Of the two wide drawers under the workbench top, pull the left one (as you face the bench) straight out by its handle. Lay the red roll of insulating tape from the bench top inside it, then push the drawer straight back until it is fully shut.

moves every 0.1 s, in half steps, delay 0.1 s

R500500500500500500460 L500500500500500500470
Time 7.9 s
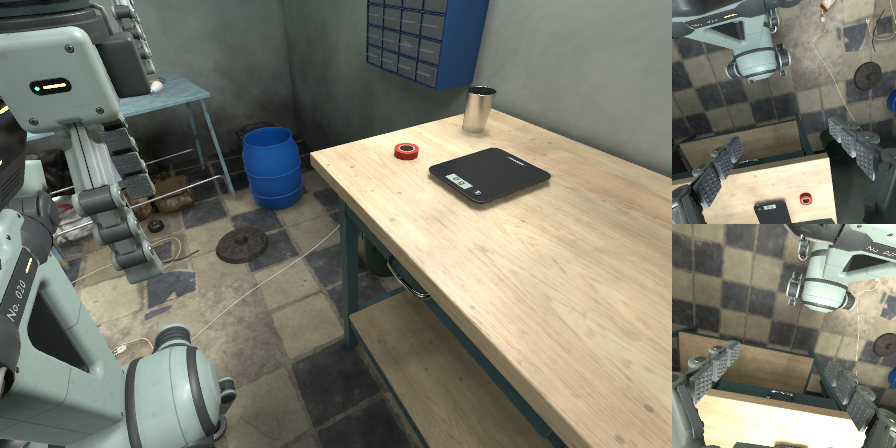C539 R455548308500600500456500590116e428521235 L425531390500600500456500590116e353510409

R505512496506502498460 L510504505504502499500
R513532494516506497460 L525512513511506496500e521506512
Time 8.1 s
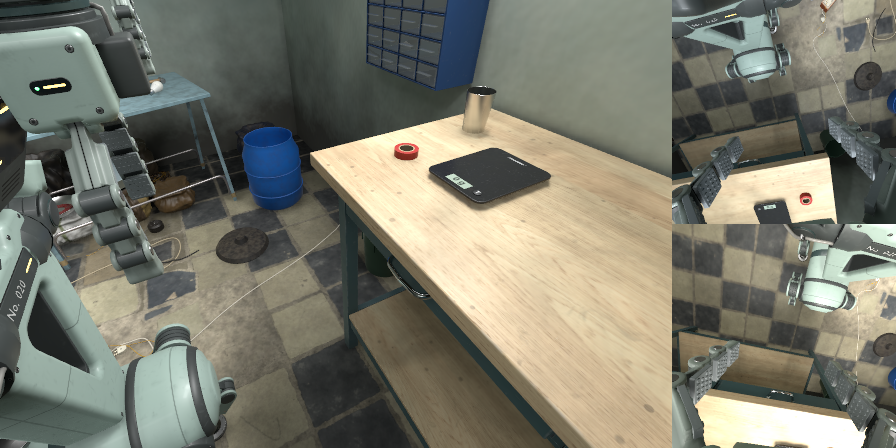C539 R456548308500600501457500590116e428521235 L425531390500600500457500590116e353510409

R523550493526508496500 L540520521517508495500e532514523
R531560499534510494460 L553524528520510492500e536514522
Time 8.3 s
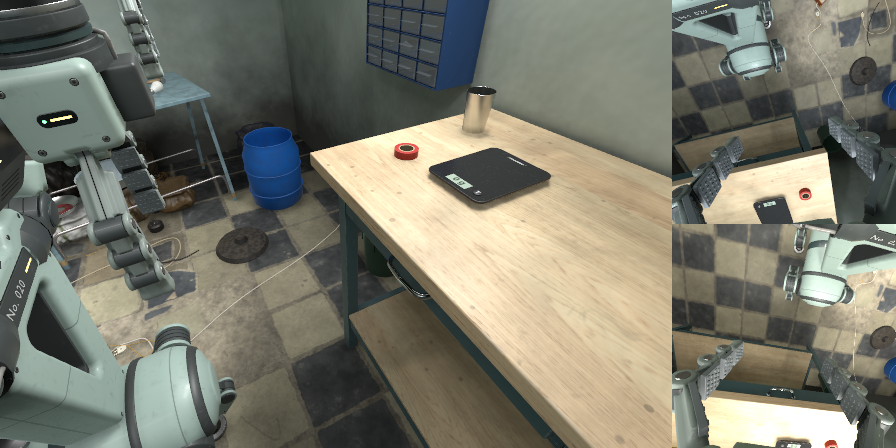C539 R457552307502600508459493591102e429524231 L429533392502600506459496591115e355511410

R533564506536510493460 L563526533524512488500
R535564510536510493463 L568528536524514488500
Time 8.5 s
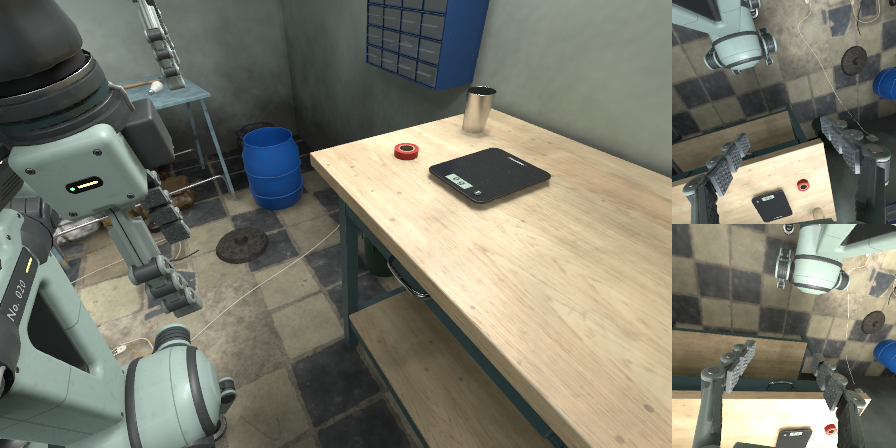C539 R461559307505598521462482591074e430531223 L435536395506599514462490592094e359512413

R536564514535512491500 L568530537524514488500
R535562518536512493500 L571532539521512487500e521504500
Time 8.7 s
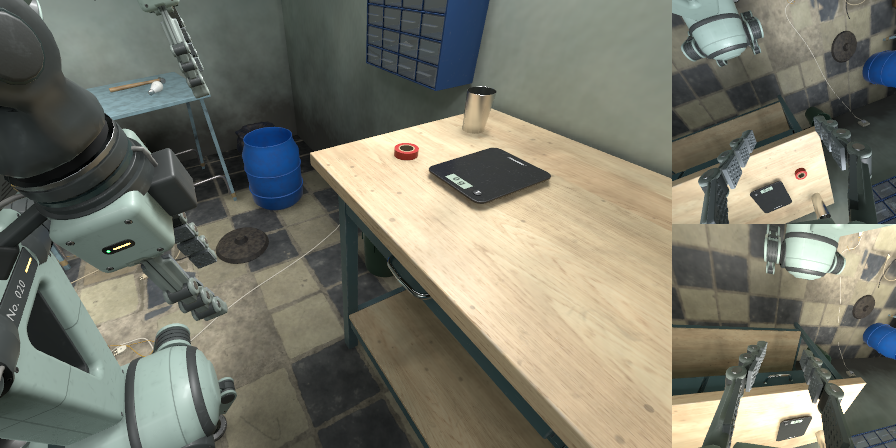C539 R465567308509594534465471589046e432540216 L442539399510597522467483593086e362513413

R536560522536510493500 L573530538519512486500e522508504
R536560522536510493500 L573530538519512486500e532520522
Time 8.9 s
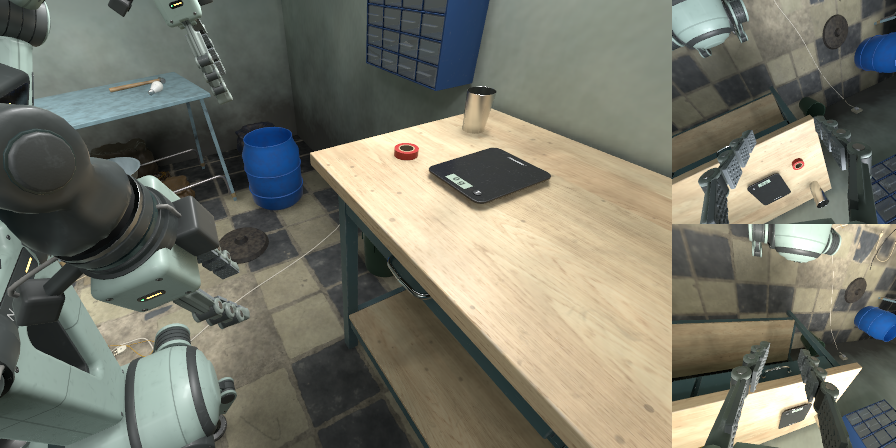C539 R469573311513588546468460586044e434549210 L450542404516594529470477593086e365514414

R537560524536512493500 L573530538516512485500
R537558526535512491500 L573530538512512486500
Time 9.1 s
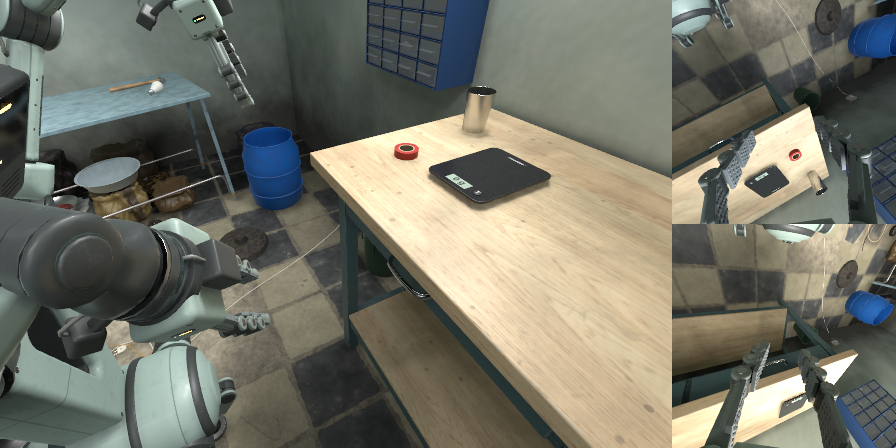C539 R473580313517581556470450581044e436560205 L458546408522591534473472592086e369516415

R538558528535512491500 L572528536510512486500
R538558528536512493500 L573530538508510485500
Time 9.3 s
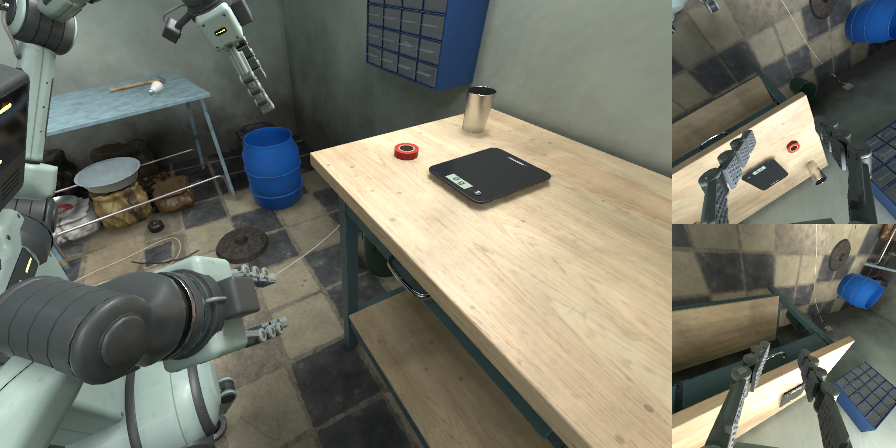C539 R477586316523572566472440575044e437571202 L466549412528589537476470592086e372518418

R539556530536510493500 L573530538505510484500e521518514
R539556530536510493500 L571530539503508484500e521518512
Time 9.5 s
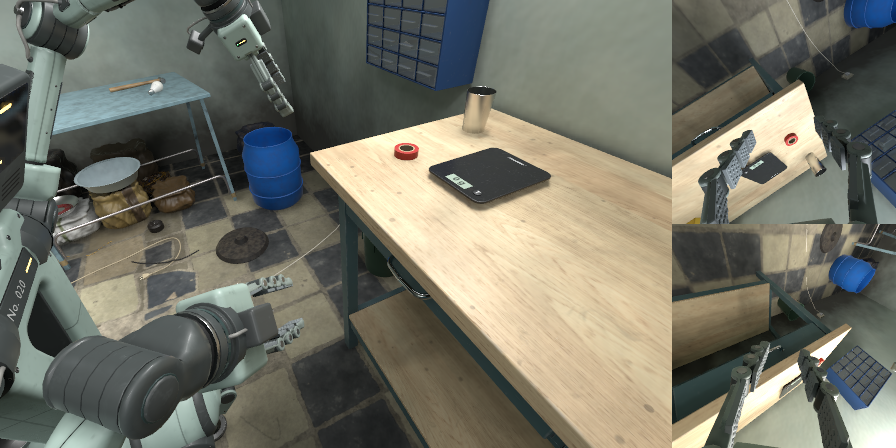C539 R481593320527562574473431567044e437584200 L474552416534586538478468592086e375520419

R541556529536512493500 L570530537503508484500
R541556529536514493500 L573532538501506483500
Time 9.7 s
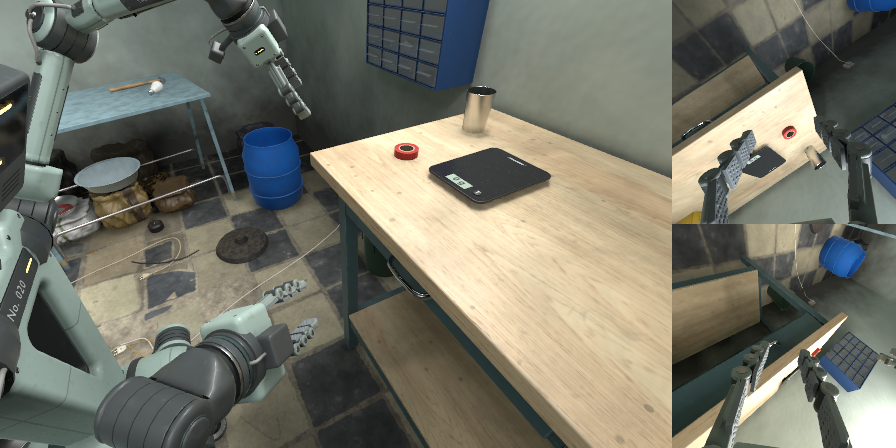C539 R485599323531550581474423558044e436595200 L482555420540584538479468592086e378522421

R541554531533512492500 L573530538497504482500
R541554531533512492500e491522499 L572530536495504483500
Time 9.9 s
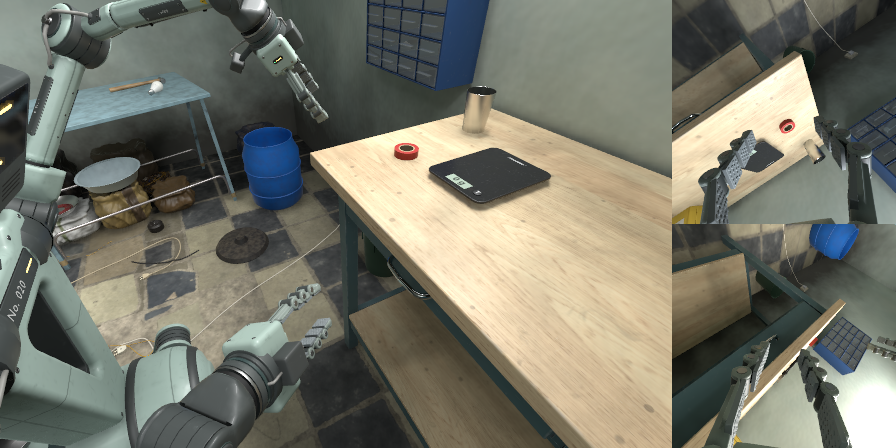C539 R490605327537538585474416548044e434604200 L490559424545581537479470593086e381525423

R542554529534512494500 L570530537495504483500
R540554527534512494500 L570532535493502483500
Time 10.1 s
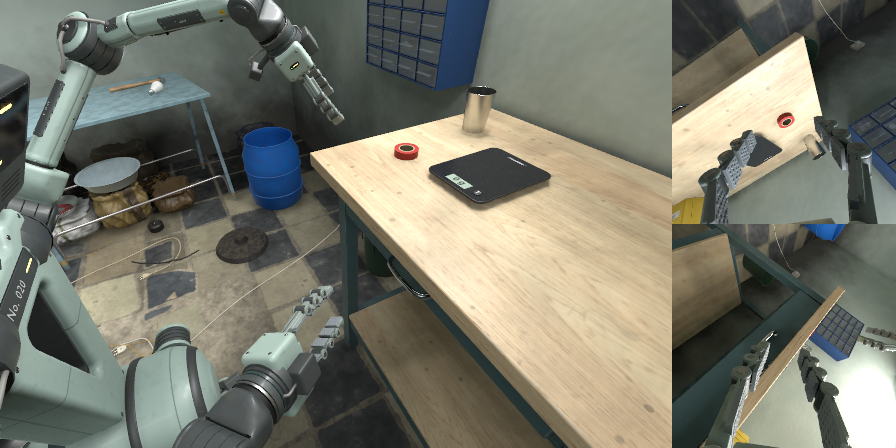C539 R494610330541526587473412539044e434606200 L498562428550579534479473594086e385529424

R539552532534512494500 L570532535490500482500
R540552536536512493500 L570532535488498481500e528532510
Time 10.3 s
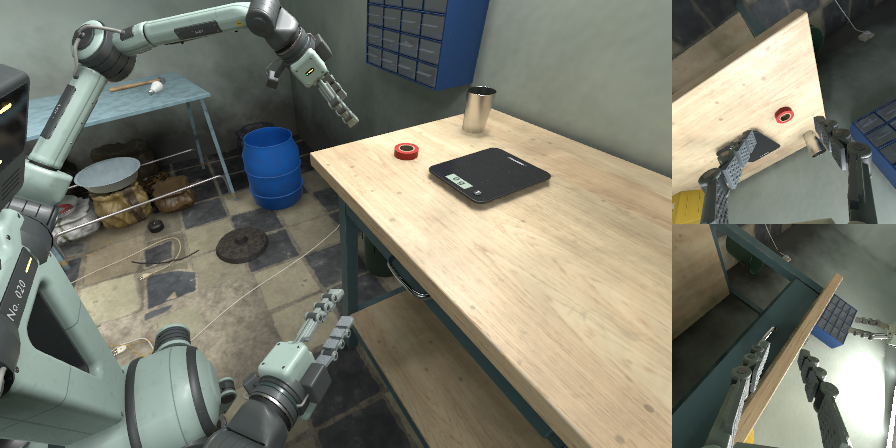C539 R498616334545513588472408528044e433614202 L506566431555577531478477595086e388532426

R542552535533512492500 L565534534488498481500
R544554534533512492500 L562532531488498481500
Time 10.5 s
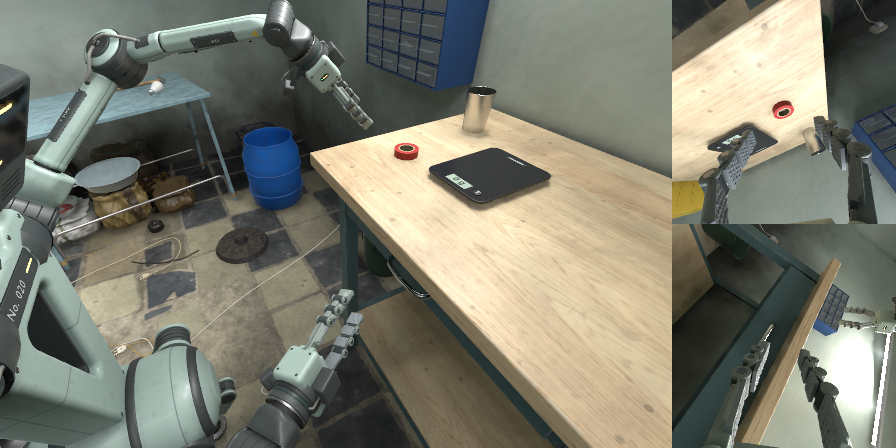C539 R502621338549499587471406516044e431633210 L513569435560575528476483596086e392536427

R544552533532512494500 L557530528486496483500
R541548531530512495500 L551528524487494485500
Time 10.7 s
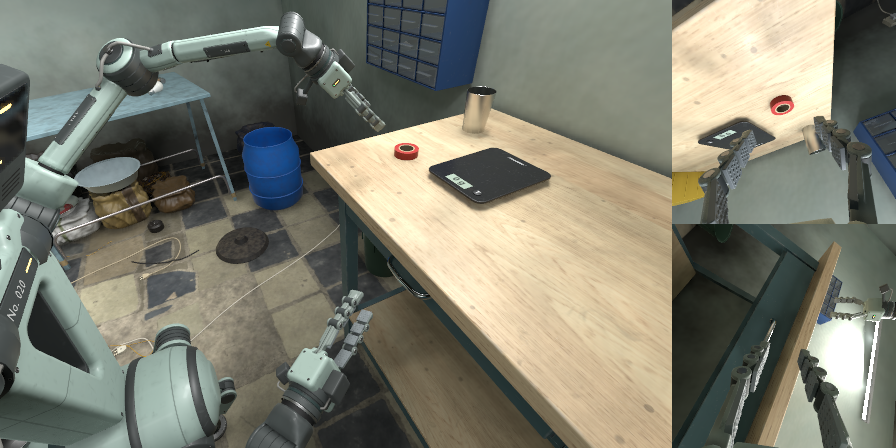C539 R507626342552486584468405505044e428646218 L520573438564572525474489596086e395540428

R538542528528510496500 L544526520490496487500
R535534525524508497500 L534524517490496488500
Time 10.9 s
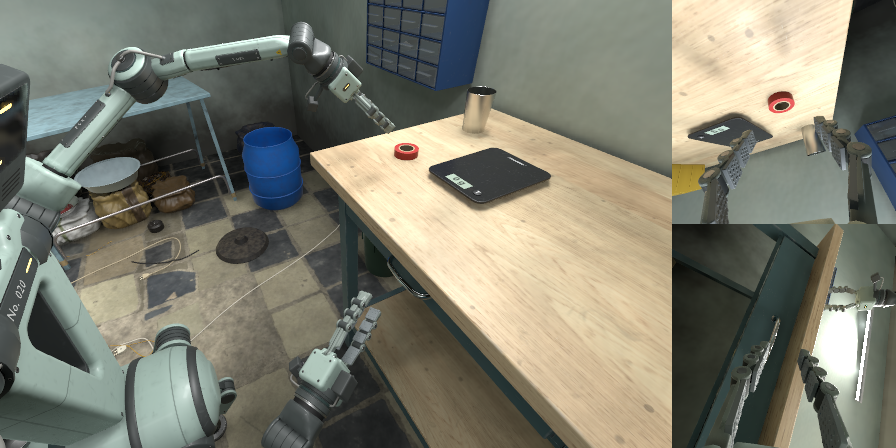C539 R511631345555476580466406495044e427654227 L525576441567570523472495596086e399544429

R529526520518508497500 L527522513
R522520516514506498500 L521518508
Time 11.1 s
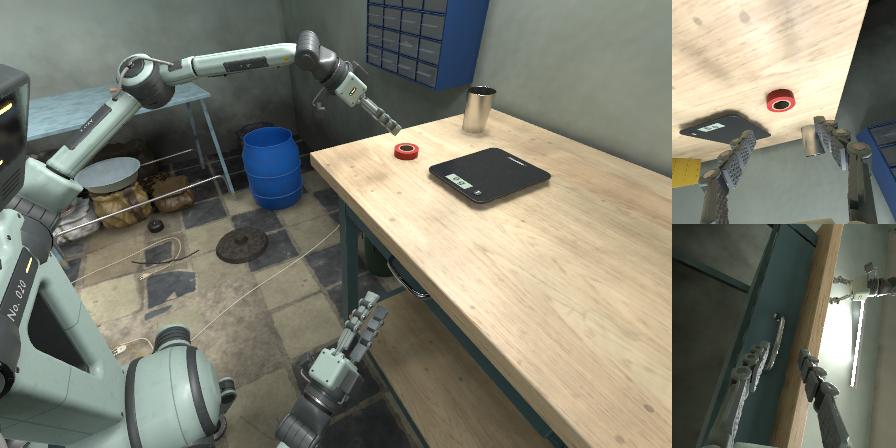C539 R515634348557468576464407487044e428658233 L529579442569569522470500595086e401547429

R516514512510504499500 L514514506499500498500
R513506508506502498500 L508510504
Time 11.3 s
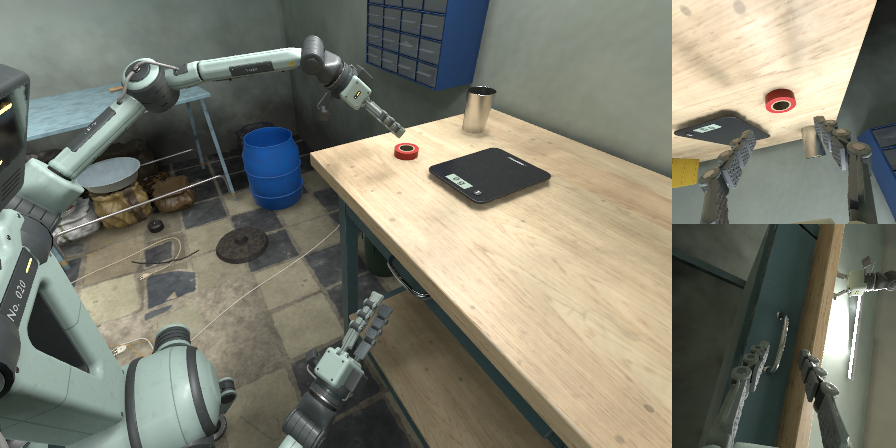C539 R517636350558463573463409483044e428661238 L531581443569569522470500595086e403549428

R506502506502502499500 L503504503
R503502501 L502500499
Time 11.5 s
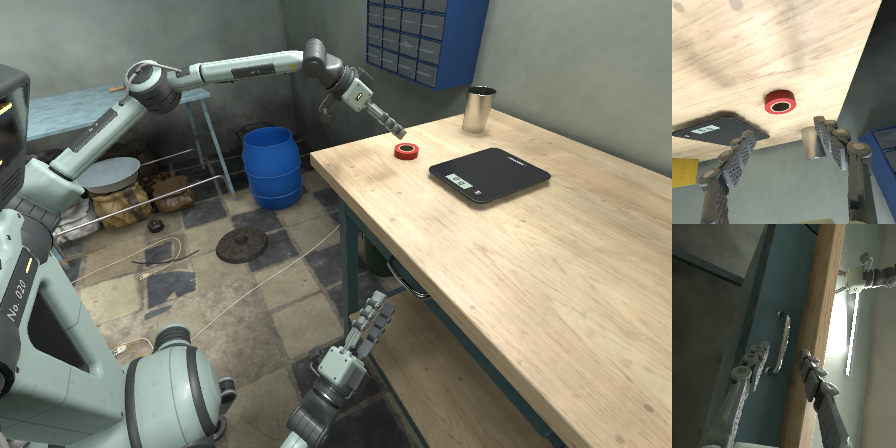C539 R518636350558461572462409482044e429662240 L531582443570568521470500595086e404550428

hold
L500500500
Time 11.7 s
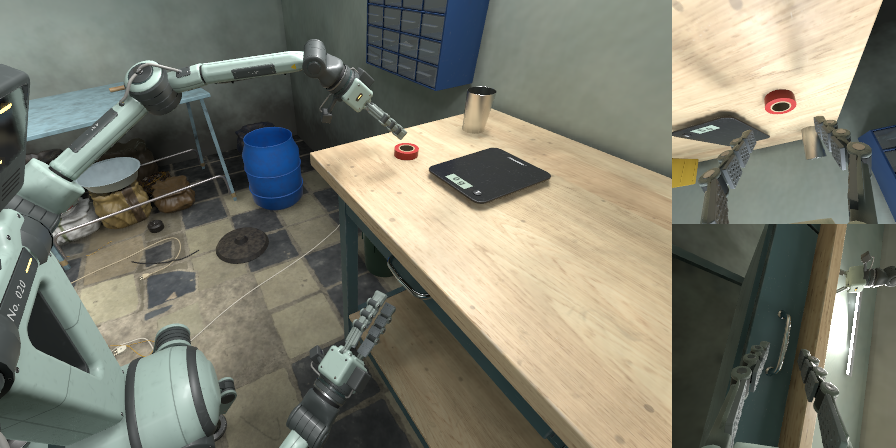C539 R518636351558462572462409482044e429662241 L532582443570568522470500595086e404551428

hold
R509494510 L509514501
R526480530 L525540505
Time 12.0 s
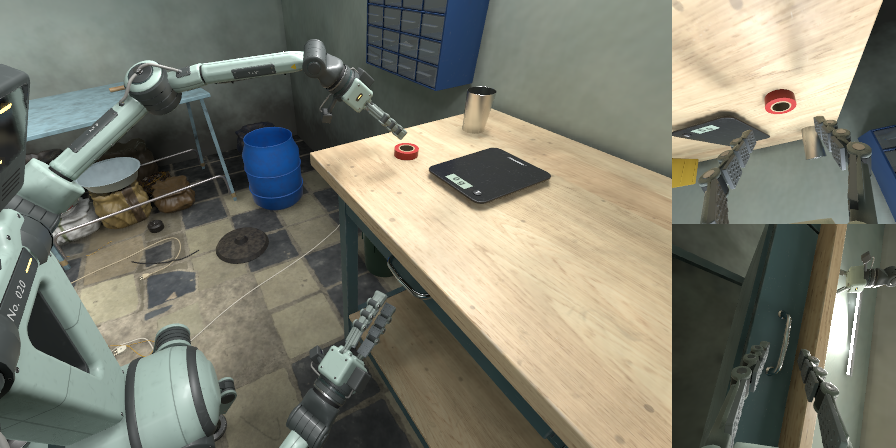C539 R518636350558462572462409482044e429662240 L532582443570568522470500595086e404550428

R537472545 L538558507
R539472544 L538560509
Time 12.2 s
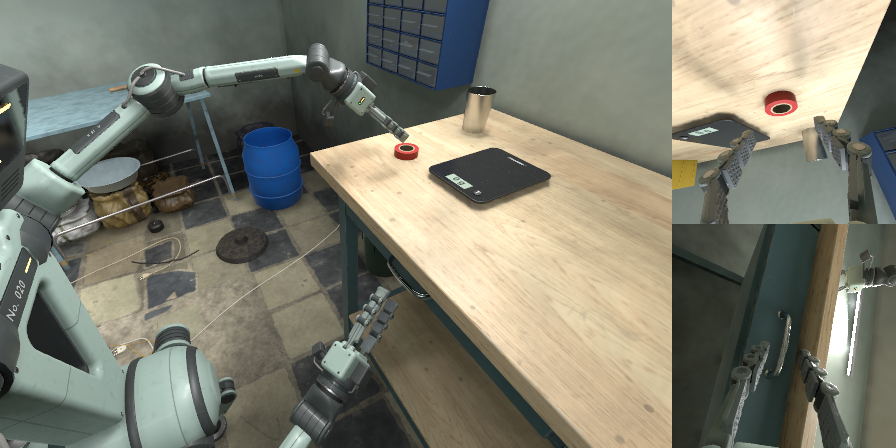C539 R520634353558462572462409482044e431663244 L534586444570568522470500595086e407553428

R530476537500500500460 L531548507502500499464
R523484528500500500460 L523536506
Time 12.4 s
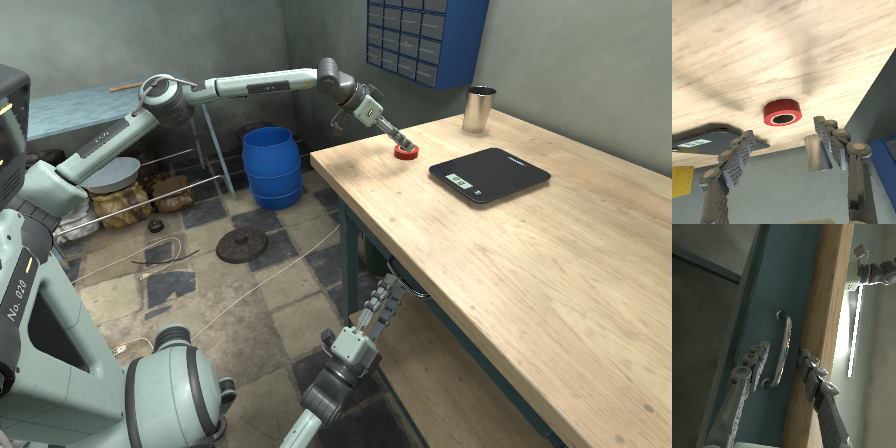C539 R525631358558461572462409482044e435663249 L538592445570569521470500595086e411558426

R514490519500500500460 L514520504
R507494508
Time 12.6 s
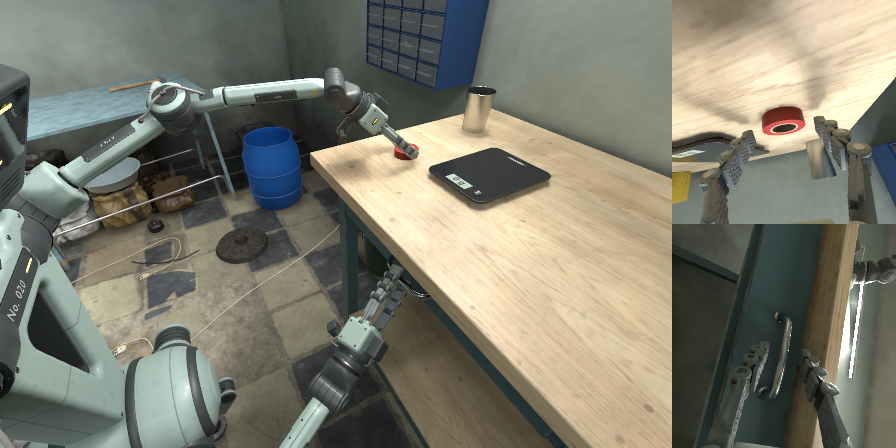C539 R528629362558461572462409482044e438662253 L541597446570568522470500595086e414561424

R501498502500500500460 L500500500
hold
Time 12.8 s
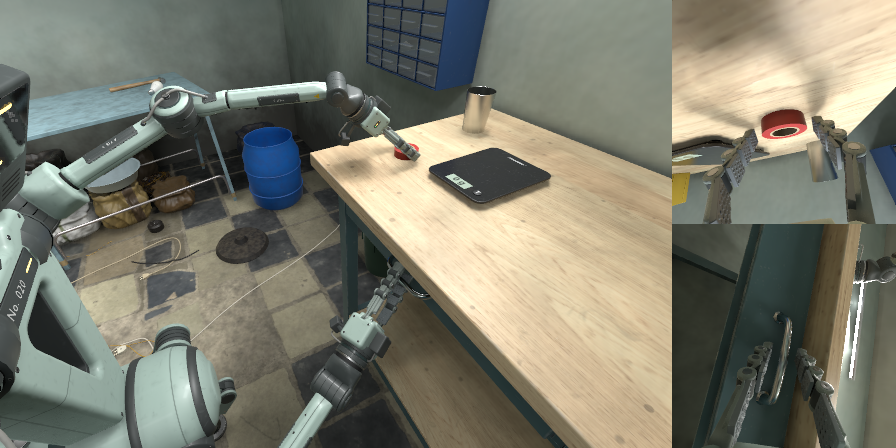C539 R528628363558461572462409482030e439662254 L542598446570568522470500596076e414562424

hold
hold
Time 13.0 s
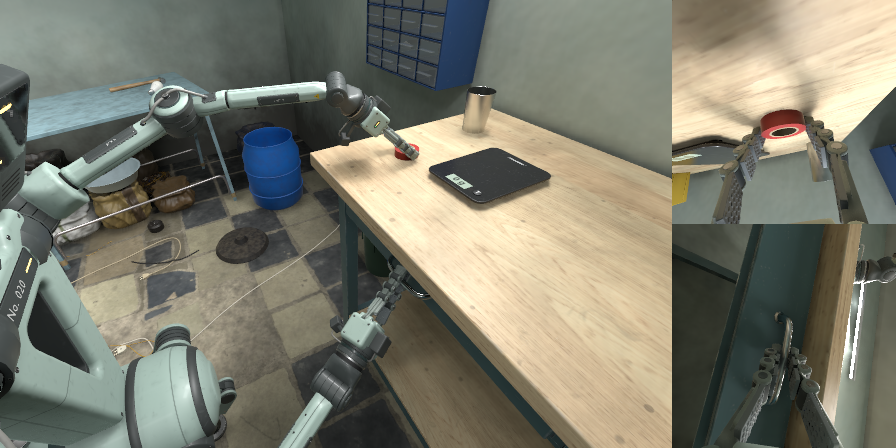C539 R528629363558461572462409482011e439662254 L542598446570568522470500596059e414562424

hold
hold
hold
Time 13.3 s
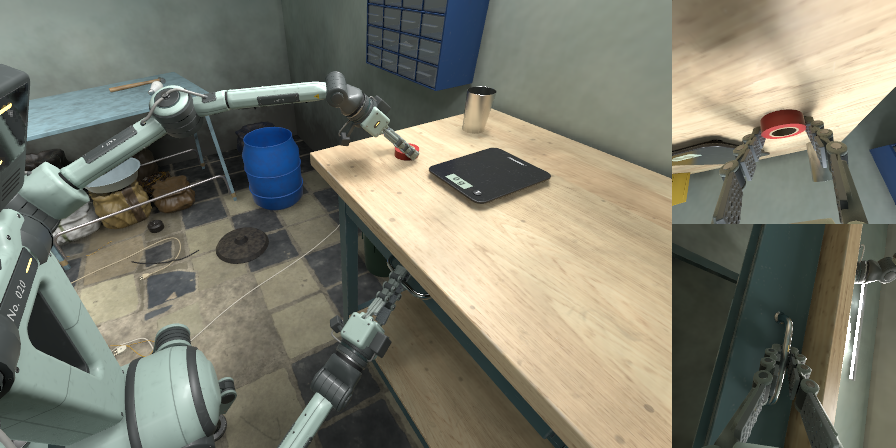C539 R528628363558462572462409482010e439662254 L542598446570568522470499596059e414562424

R484500490 L496488499
R466500483 L491476497
